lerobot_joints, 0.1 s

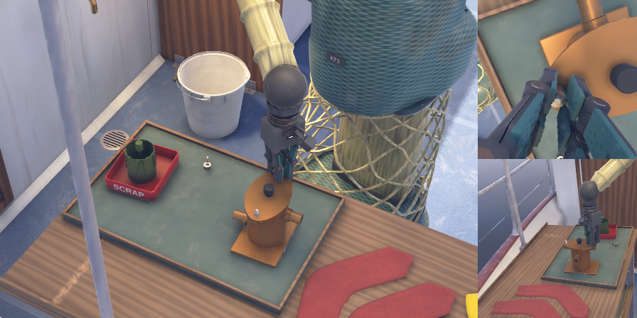R joints 139 0 51 94 145 61 171, 660 184 1010, 0 1 -100, 94 -34 0, 13. Torso joints 516. Camera 1635 905 2259, -53 -46 -71, -66 75 1
{"j1.pos": 138.9, "j2.pos": -0.3, "j3.pos": 50.8, "j4.pos": 94.0, "j5.pos": 145.1, "j6.pos": 61.5, "j7.pos": 171.1, "grip.pos": 12, "t1.pos": 516.3}

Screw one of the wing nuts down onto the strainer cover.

{"j1.pos": 138.8, "j2.pos": -0.3, "j3.pos": 51.0, "j4.pos": 93.9, "j5.pos": 145.1, "j6.pos": 61.4, "j7.pos": 170.8, "grip.pos": 40, "t1.pos": 516.3}
